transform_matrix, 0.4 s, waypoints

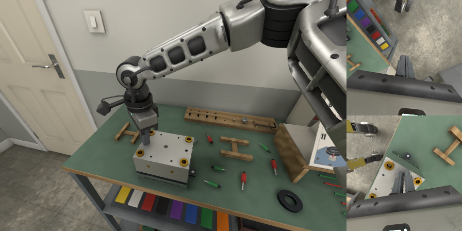R 439 -59 126, 0 0 -100, 98 18 0, 7. L 334 260 223, 0 0 -100, -19 98 0, 0. Base. Head -21 36. Camera 121 -31 444, 75 -28 -59, -35 -94 0
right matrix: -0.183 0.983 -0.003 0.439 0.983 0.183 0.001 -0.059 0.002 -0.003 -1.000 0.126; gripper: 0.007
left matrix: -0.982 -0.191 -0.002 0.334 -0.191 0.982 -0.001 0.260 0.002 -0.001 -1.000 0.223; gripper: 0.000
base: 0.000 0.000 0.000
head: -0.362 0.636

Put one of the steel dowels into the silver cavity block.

right matrix: -0.183 0.983 0.005 0.439 0.983 0.183 -0.001 -0.059 -0.002 0.005 -1.000 0.125; gripper: 0.022
left matrix: -0.982 -0.191 -0.001 0.334 -0.191 0.982 -0.001 0.260 0.002 -0.001 -1.000 0.224; gripper: 0.005
